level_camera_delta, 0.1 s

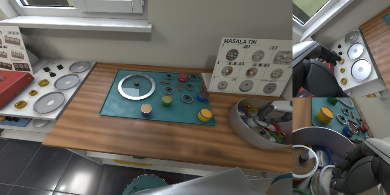R 529 425 227, -3 100 2, -73 -3 68, 6, tips 15 33 124, 23 54 125, 6 55 125. L -465 96 128, 0 100 0, 20 0 -98, 96, tips 15 12 123, 21 -106 124, 4 -106 125. Base. Head -11 50. Camera 494, 0 77 64, 100 0 0

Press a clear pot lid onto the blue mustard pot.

R500502500500500500501t500499500i500501500m500501500 L500500500 B500500500
